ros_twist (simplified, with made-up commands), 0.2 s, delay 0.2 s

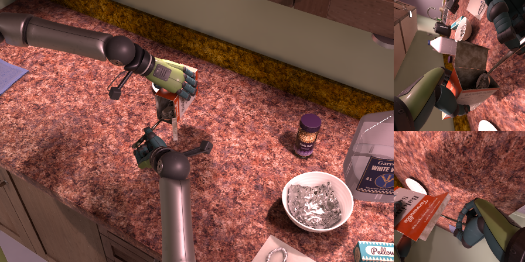R 542 151 160, 6 99 10, 3 10 -99, 0, tips 18 38 106, 20 52 108, 6 45 62, -10 43 56, -22 42 51. L 679 200 199, 50 27 -82, -49 87 -1, 51, tips 15 -7 124, 21 -73 125, 5 -73 126, -13 -73 121, -28 -74 109. Camera 199 -604 1023, 39 57 -72, 84 -55 1

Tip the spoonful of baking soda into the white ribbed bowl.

right_twist: {linear: {x: 0.032, y: 0.024, z: 0.021}, angular: {x: -0.10, y: 0.21, z: 0.00}}
right_gripper: {position: 0.000}
right_thumb: {thumb_x: 0.000, thumb_y: 0.000, thumb_z: 0.000}
right_index: {index_x: 0.000, index_y: 0.000, index_z: 0.000}
right_middle: {middle_x: 0.000, middle_y: 0.000, middle_z: 0.000}
right_ring: {ring_x: 0.000, ring_y: 0.000, ring_z: 0.000}
right_little: {little_x: 0.000, little_y: 0.000, little_z: 0.000}
left_twist: {linear: {x: 0.000, y: 0.000, z: 0.000}, angular: {x: 0.00, y: 0.00, z: 0.00}}
left_gripper: {position: 0.036}
left_thumb: {thumb_x: 0.007, thumb_y: 0.000, thumb_z: 0.002}
left_index: {index_x: -0.005, index_y: 0.005, index_z: -0.002}
left_middle: {middle_x: 0.000, middle_y: 0.000, middle_z: 0.000}
left_ring: {ring_x: 0.000, ring_y: 0.000, ring_z: 0.000}
left_little: {little_x: 0.000, little_y: 0.000, little_z: 0.000}
